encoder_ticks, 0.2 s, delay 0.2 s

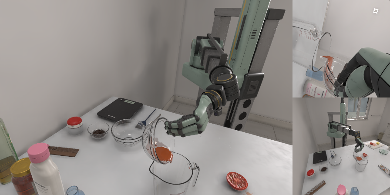R joints -60 88 108 106 -65 -44 -3, 566 569 193, 86 -34 -39, 36 93 -1, 0, tips 16 40 124, 21 54 125, 5 52 125, -12 56 121. Torso joints 553. Camera 780 931 499, -31 -84 -45, -94 33 4
1367,3046,108,106,1303,1546,2017,0,16,40,124,21,54,125,5,52,125,-12,56,121,553

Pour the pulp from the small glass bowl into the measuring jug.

1340,3029,115,113,1215,1500,1977,0,11,74,106,19,31,113,5,42,120,-12,48,117,553
